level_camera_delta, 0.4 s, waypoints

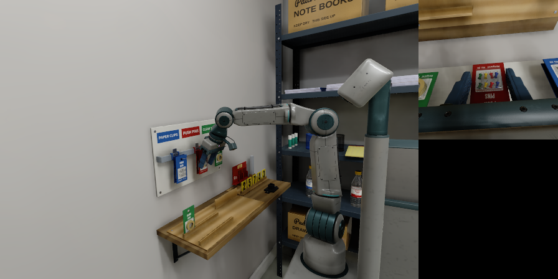R -27 251 945, -37 88 29, -62 0 -79, 54. Camera 470, -1 15 99, 100 5 0

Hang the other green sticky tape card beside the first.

R514497480500500500500
